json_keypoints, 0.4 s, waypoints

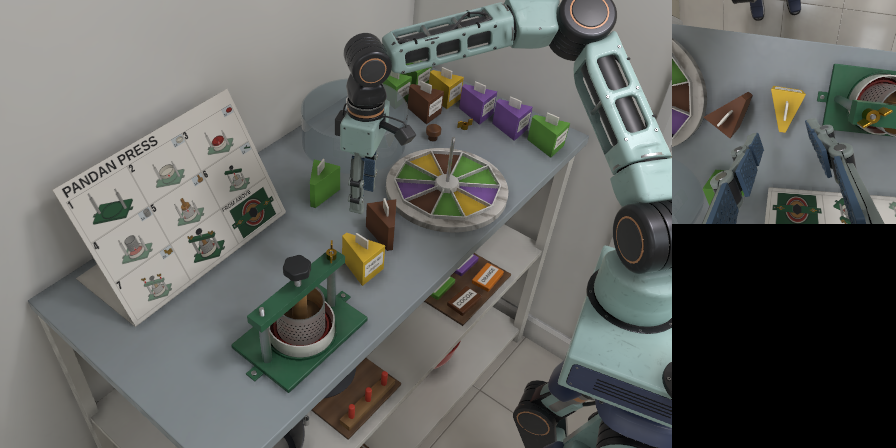R 533 -18 1058, 0 0 -100, -12 99 0, 56. Base. Camera 125 907 1941, 32 -65 -69, -89 -45 0
{"arm": {"points": [532.6, -18.4, 1177.6, 537.3, -55.9, 1057.6, 528.2, 19.4, 1057.7]}, "base": [0.0, 0.0, 0.000]}

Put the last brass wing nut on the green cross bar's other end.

{"arm": {"points": [533.1, -156.3, 1153.3, 538.6, -201.0, 1036.7, 514.3, -135.7, 1031.5]}, "base": [0.1, 0.0, 0.000]}
